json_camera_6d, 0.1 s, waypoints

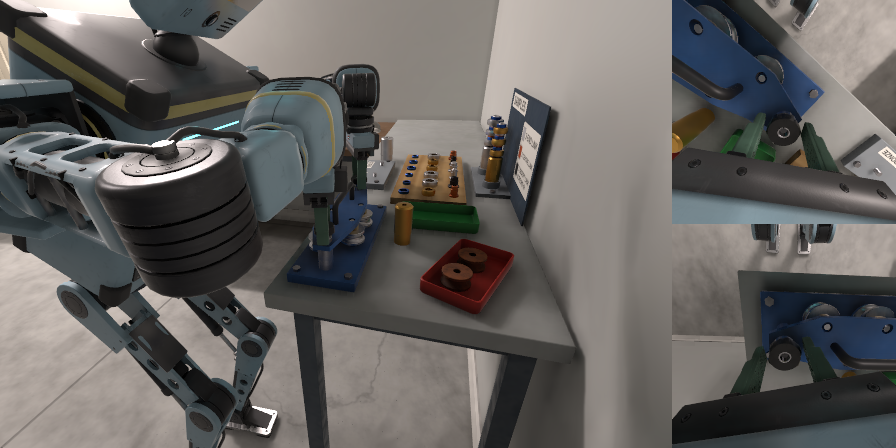R -22 11 598, 4 89 46, 3 -46 89, 48. L 57 -108 829, 4 90 44, -15 -43 89, 49. Base. Camera 374, -4 -89 -45
{"right": {"position": [-0.022, 0.011, 0.598], "rotation": [-0.999, 0.024, 0.043, 0.027, -0.461, 0.887], "gripper": 0.048}, "left": {"position": [0.057, -0.108, 0.829], "rotation": [-0.988, 0.097, -0.118, -0.148, -0.434, 0.889], "gripper": 0.049}, "base": [0.000, 0.000, 0.000]}

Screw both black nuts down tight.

{"right": {"position": [-0.021, 0.011, 0.599], "rotation": [-0.992, 0.089, -0.087, -0.118, -0.454, 0.883], "gripper": 0.048}, "left": {"position": [0.057, -0.108, 0.829], "rotation": [-0.958, 0.157, -0.241, -0.286, -0.416, 0.863], "gripper": 0.049}, "base": [0.000, 0.000, 0.000]}
